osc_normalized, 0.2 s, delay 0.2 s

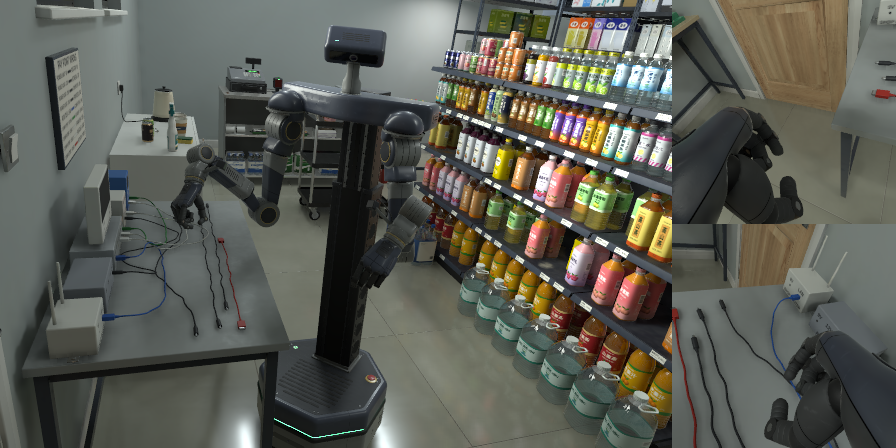R 439 -275 157, 0 34 -94, 100 -1 0, 12, tips 18 28 106, 18 66 108, 7 43 74, -10 40 66, -22 40 60. L 440 268 155, 0 -34 -94, -100 0 0, 14, tips 17 -27 107, 17 -68 108, 6 -44 74, -10 -40 66, -22 -39 59. Base. Camera 1469 667 752, -84 -39 -37, -46 88 10

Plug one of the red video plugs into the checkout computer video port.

[0.108, 0.229, -0.110, 0.002, 0.002, -0.175, 0.65, -0.003, -0.012, 0.003, -0.003, 0.010, 0.000, 0.000, 0.000, 0.000, 0.000, 0.000, 0.000, 0.000, 0.000, 0.000, 0.000, 0.000, 0.000, 0.000, 0.000, 0.000, 0.70, 0.000, 0.000, 0.000, 0.000, 0.000, 0.000, 0.000, 0.000, 0.000, 0.000, 0.000, 0.000, 0.000, 0.000, 0.000, 0.000, 0.000, 0.000]
